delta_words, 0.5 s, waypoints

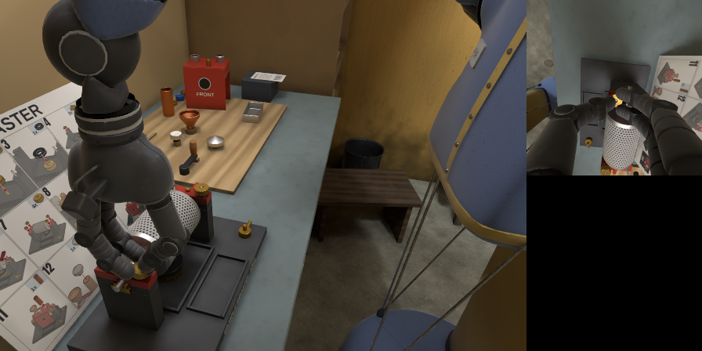R -146 343 327, -1 100 0, -98 0 22, 0, tips 0 -9 172, 15 12 177, -15 14 177. Camera 1293, 1 55 84, 100 -3 0

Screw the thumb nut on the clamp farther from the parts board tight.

R down 2 near 2 cw 54t500513494i500486493m500485494
